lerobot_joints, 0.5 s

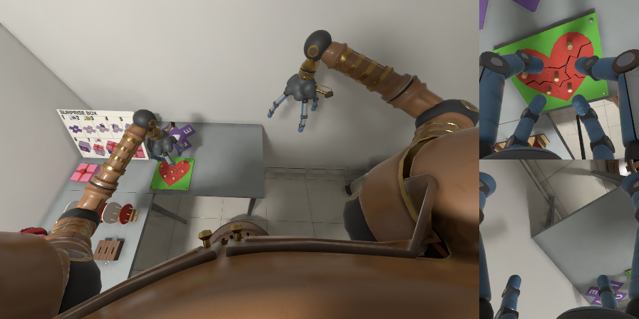R joints 67 79 -85 113 82 -99 -45, 611 -370 1129, 0 0 -100, 0 100 0, 195, tips 0 -110 179, 109 0 179, 0 109 179, -109 0 179. L joints 61 44 -85 110 46 -107 142, 603 268 929, 0 1 -100, 21 -98 -1, 64, tips 0 42 179, 41 0 179, 0 -42 179, -42 0 178. Torso joints 459. Base. Camera 101 -13 1686, 47 -9 -88, -19 -98 0
{"right_j1.pos": 67.2, "right_j2.pos": 78.6, "right_j3.pos": -84.6, "right_j4.pos": 113.3, "right_j5.pos": 81.6, "right_j6.pos": -99.3, "right_j7.pos": -45.1, "right_grip.pos": 100, "right_thumb_x.pos": 0.0, "right_thumb_y.pos": -109.6, "right_thumb_z.pos": 178.9, "right_index_x.pos": 109.4, "right_index_y.pos": 0.0, "right_index_z.pos": 179.0, "right_middle_x.pos": 0.0, "right_middle_y.pos": 109.4, "right_middle_z.pos": 179.0, "right_ring_x.pos": -109.4, "right_ring_y.pos": 0.0, "right_ring_z.pos": 179.0, "left_j1.pos": 61.3, "left_j2.pos": 44.3, "left_j3.pos": -85.1, "left_j4.pos": 109.5, "left_j5.pos": 46.1, "left_j6.pos": -107.3, "left_j7.pos": 141.6, "left_grip.pos": 33, "left_thumb_x.pos": 0.0, "left_thumb_y.pos": 41.9, "left_thumb_z.pos": 178.6, "left_index_x.pos": 41.4, "left_index_y.pos": -0.2, "left_index_z.pos": 178.9, "left_middle_x.pos": -0.2, "left_middle_y.pos": -41.7, "left_middle_z.pos": 178.9, "left_ring_x.pos": -41.8, "left_ring_y.pos": -0.2, "left_ring_z.pos": 178.4, "t1.pos": 459.4, "forward.pos": 0.0, "left.pos": 0.0, "turn_left.pos": 0.0}

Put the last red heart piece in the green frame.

{"right_j1.pos": 67.3, "right_j2.pos": 78.6, "right_j3.pos": -84.5, "right_j4.pos": 113.5, "right_j5.pos": 81.6, "right_j6.pos": -99.3, "right_j7.pos": -45.0, "right_grip.pos": 100, "right_thumb_x.pos": 0.0, "right_thumb_y.pos": -109.6, "right_thumb_z.pos": 178.9, "right_index_x.pos": 109.4, "right_index_y.pos": 0.0, "right_index_z.pos": 179.0, "right_middle_x.pos": 0.0, "right_middle_y.pos": 109.4, "right_middle_z.pos": 179.0, "right_ring_x.pos": -109.4, "right_ring_y.pos": 0.0, "right_ring_z.pos": 179.0, "left_j1.pos": 43.7, "left_j2.pos": 51.1, "left_j3.pos": -74.4, "left_j4.pos": 100.1, "left_j5.pos": 51.9, "left_j6.pos": -108.2, "left_j7.pos": 146.7, "left_grip.pos": 33, "left_thumb_x.pos": 0.0, "left_thumb_y.pos": 42.1, "left_thumb_z.pos": 178.6, "left_index_x.pos": 41.9, "left_index_y.pos": -0.2, "left_index_z.pos": 178.9, "left_middle_x.pos": -0.2, "left_middle_y.pos": -42.2, "left_middle_z.pos": 178.9, "left_ring_x.pos": -41.5, "left_ring_y.pos": 0.0, "left_ring_z.pos": 178.5, "t1.pos": 459.5, "forward.pos": 0.1, "left.pos": 0.0, "turn_left.pos": 0.0}
